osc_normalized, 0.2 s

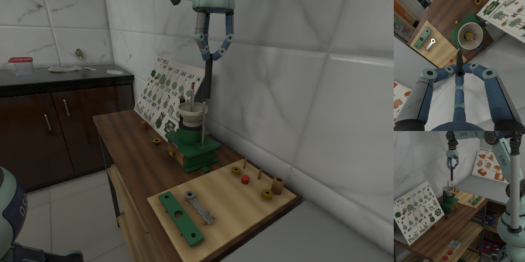R 516 -67 340, 0 2 -100, 96 27 1, 11, tips 0 -12 146, 13 8 146, -11 7 146. Base. Camera 196 -485 394, 51 73 -45, 83 -55 4

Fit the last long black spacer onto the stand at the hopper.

[-0.018, 0.016, -0.018, 0.013, 0.001, 0.000, 1.00, 0.000, 0.000, 0.000, 0.000, 0.000, 0.000, 0.000, 0.000, 0.000, 0.000, 0.000, 0.000]
